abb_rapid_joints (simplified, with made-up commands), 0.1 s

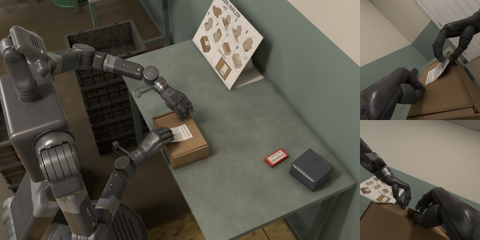R joints -2 17 -47 104 -99 -34 116, 420 1 104, 83 34 -44, 47 0 88, 8, tips 15 35 124, 21 57 125, 4 57 125, -13 56 122, -28 59 109. L joints 50 39 -69 80 -51 31 97, 517 64 90, 25 -48 -84, -21 82 -53, 0, tips 13 -49 122, 21 -52 126, 4 -52 126, -12 -51 122, -28 -80 109. Torso joints 354. Base. Camera 71 -1004 1415, 25 60 -76, 91 -41 -3
T_ROB_R: MoveAbsJ [-1.8,17.3,-47.4,103.9,-99.4,-34.4,116.0], v10, fine, tool0;
T_ROB_R: g_MoveTo 7.5;
T_ROB_R: Set_thumb [15.1,34.7,124.4];
T_ROB_R: Set_index [20.9,57.1,125.4];
T_ROB_R: Set_middle [3.8,57.4,125.0];
T_ROB_R: Set_ring [-12.5,56.3,122.0];
T_ROB_R: Set_little [-27.7,58.6,109.3];
T_ROB_L: MoveAbsJ [50.1,39.2,-69.2,80.4,-51.0,31.5,97.0], v10, fine, tool0;
T_ROB_L: g_MoveTo 0.0;
T_ROB_L: Set_thumb [13.0,-48.8,121.6];
T_ROB_L: Set_index [21.2,-52.2,126.2];
T_ROB_L: Set_middle [4.3,-52.3,126.2];
T_ROB_L: Set_ring [-12.3,-50.8,121.8];
T_ROB_L: Set_little [-28.0,-79.8,109.1];
Set_torso [354.0];
Set_base [0.0,0.0,0.0];

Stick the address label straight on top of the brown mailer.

T_ROB_R: MoveAbsJ [-1.7,17.3,-47.3,103.9,-99.3,-34.2,115.9], v10, fine, tool0;
T_ROB_R: g_MoveTo 0.0;
T_ROB_R: Set_thumb [15.1,39.7,124.4];
T_ROB_R: Set_index [20.9,52.1,125.3];
T_ROB_R: Set_middle [3.8,54.3,124.9];
T_ROB_R: Set_ring [-12.8,51.9,121.9];
T_ROB_R: Set_little [-27.7,53.6,109.3];
T_ROB_L: MoveAbsJ [50.0,38.9,-69.2,80.0,-51.1,31.5,96.8], v30, fine, tool0;
T_ROB_L: Set_thumb [16.0,-50.8,120.6];
T_ROB_L: Set_index [20.2,-45.2,123.2];
T_ROB_L: Set_middle [4.3,-46.7,123.8];
T_ROB_L: Set_ring [-12.3,-51.3,121.9];
T_ROB_L: Set_little [-27.9,-79.5,109.1];
